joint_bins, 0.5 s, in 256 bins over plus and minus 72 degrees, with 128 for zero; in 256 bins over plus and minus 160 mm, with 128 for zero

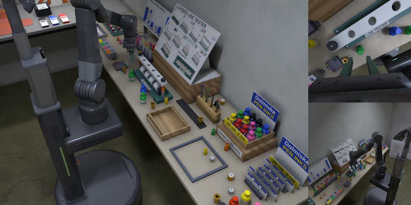R joints -44 18 104 0 58 69, 369 205 153, 0 -1 -100, -42 -91 1, 37. Torso joints 404. Base. Camera -170 -1174 1088, 33 68 -65, 89 -45 -1

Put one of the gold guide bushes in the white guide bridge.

109 145 125 127 114 107 86 128 128 128 128
